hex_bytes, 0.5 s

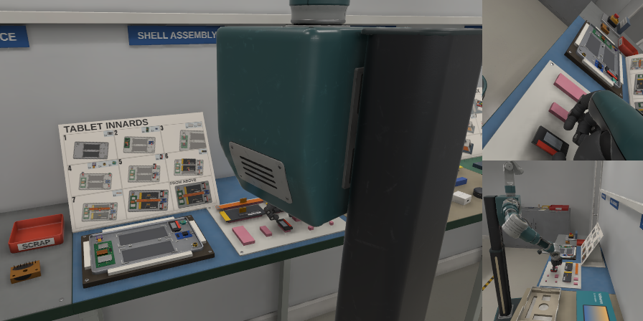R 117 504 899, 0 100 0, -92 0 -39, 17, tips 17 24 106, 17 70 107, 6 44 74, -10 40 66, -21 39 59. Base. Camera 530, 0 35 94, 100 0 0

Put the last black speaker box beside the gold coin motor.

8108038AB800800800D14800800800800800800800800800800800800800800800800800800
